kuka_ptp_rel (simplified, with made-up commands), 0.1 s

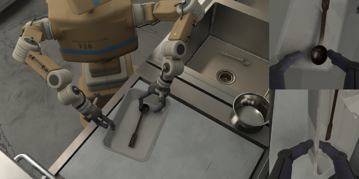R joints 130 0 -127 62 -25 35 121, 594 20 350, 32 53 -79, 41 67 62, 0, tips 0 -9 146, 0 8 147. L joints -39 146 47 91 -35 38 -117, 520 192 333, 21 -48 -85, -22 -87 44, 51, tips 0 35 146, 0 -33 146. Torso joints 265. Camera 1141 124 1447, -55 2 -84, 15 99 -7

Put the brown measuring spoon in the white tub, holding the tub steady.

R: PTP_REL {A1 -0.02, A2 -0.04, A3 -0.01, A4 -0.07, A5 0.00, A6 0.04, A7 -0.01}
R: GRIP(0.0)
L: GRIP(59.1)
